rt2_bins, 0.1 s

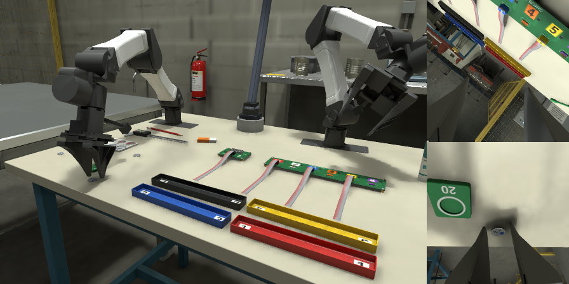R 577 -183 14, 34 7 -94, -23 97 -1, 31. L 291 350 135, 79 -38 -48, 12 86 -49, 75. Camera 1052 342 304, -86 -40 -31, -43 90 1

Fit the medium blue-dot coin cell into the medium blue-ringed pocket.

0 130 128 130 128 127 128 150 128 128 128 128 128 128 0
